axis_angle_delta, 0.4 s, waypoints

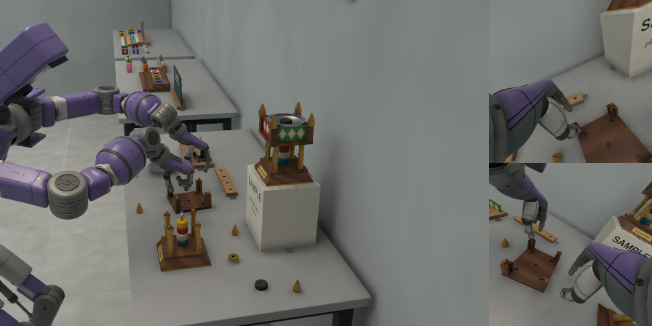R 587 139 112, -6 14 -99, 91 42 0, 18, tips 15 23 124, 15 70 126, 6 44 74, -10 41 66. L 617 311 101, 7 -15 -99, -89 -46 0, 18, tips 15 -23 125, 15 -70 125, 7 -43 74, -10 -40 66. Base. Camera 929 -1289 833, -9 91 -40, 99 11 2

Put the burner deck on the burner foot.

right position: -1.5 4.1 -2.3; rotation: 0.25 0.18 0.95 3.4; gripper: 1.8; thumb: 0.0 0.1 0.0; index: 0.0 0.0 0.0; middle: 0.0 0.0 0.0; ring: 0.0 0.0 0.0
left position: -0.2 1.2 -1.2; rotation: -0.50 -0.28 0.82 0.6; gripper: 1.8; thumb: 0.0 0.0 0.0; index: 0.0 0.0 0.0; middle: 0.0 0.0 0.0; ring: 0.0 -0.1 -0.1
base: 0.0 0.0 0.0
